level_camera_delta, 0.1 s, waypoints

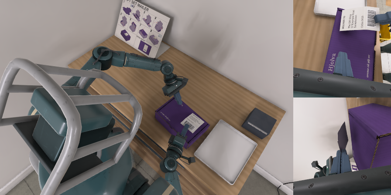R 179 834 369, 49 10 87, -5 100 -8, 0. L 161 839 517, 38 82 -44, -77 1 -64, 0. Base. Camera 1811, -1 84 55, 100 2 0

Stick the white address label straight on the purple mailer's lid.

R473506528500508500499 L500500499500500500501 B500500500
